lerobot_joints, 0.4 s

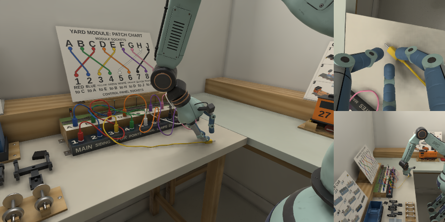R joints -2 38 113 -48 50 -25, 369 -125 39, -23 -57 -79, 29 73 -62, 21, tips 0 -18 146, 16 9 147, -16 9 147. Torso joints 271. Base. Camera -39 349 326, 76 -56 -33, -58 -81 4
{"j1.pos": -2.4, "j2.pos": 38.2, "j3.pos": 113.1, "j4.pos": -48.0, "j5.pos": 49.9, "j6.pos": -24.9, "grip.pos": 15, "thumb_x.pos": 0.0, "thumb_y.pos": -18.2, "thumb_z.pos": 146.5, "index_x.pos": 16.0, "index_y.pos": 9.4, "index_z.pos": 146.8, "middle_x.pos": -16.2, "middle_y.pos": 9.3, "middle_z.pos": 147.1, "t1.pos": 271.0, "forward.pos": 0.0, "left.pos": 0.0, "turn_left.pos": 0.0}

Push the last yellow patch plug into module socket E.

{"j1.pos": -1.7, "j2.pos": 40.9, "j3.pos": 112.8, "j4.pos": -50.1, "j5.pos": 48.1, "j6.pos": -22.8, "grip.pos": 15, "thumb_x.pos": 0.0, "thumb_y.pos": -18.2, "thumb_z.pos": 146.5, "index_x.pos": 16.5, "index_y.pos": 10.0, "index_z.pos": 146.4, "middle_x.pos": -16.7, "middle_y.pos": 9.5, "middle_z.pos": 146.6, "t1.pos": 271.1, "forward.pos": 0.0, "left.pos": 0.0, "turn_left.pos": 0.0}
